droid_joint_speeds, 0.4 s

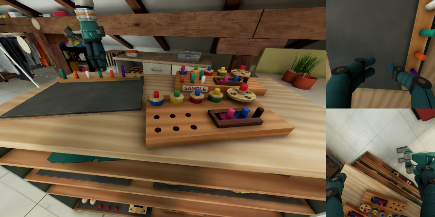R joints 94 89 -50 117 116 -106 -112, 360 -294 335, 0 1 -100, -98 21 0, 126, tips 0 -75 146, 12 74 147, -12 74 147. L joints 34 113 -52 98 -67 61 49, 322 581 108, 0 -2 -100, 61 79 -2, 20, tips 0 19 146, 12 -18 147, -12 -18 147. Torso joints 470. Base. Head 46 36. Camera 169 63 237, 56 58 -59, 72 -70 0

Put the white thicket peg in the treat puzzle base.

[0.00, 0.00, 0.00, 0.00, 0.00, 0.00, 0.00, 0.00, 0.000, 0.000, 0.000, 0.000, 0.000, 0.000, 0.000, 0.000, 0.000, -0.09, -0.11, -0.13, -0.80, 0.32, 0.10, -0.81, 0.84, 0.000, 0.000, 0.000, 0.000, 0.000, 0.000, 0.000, 0.000, 0.000, 0.000, 0.000, 0.000, 0.000, 0.00, 0.00]
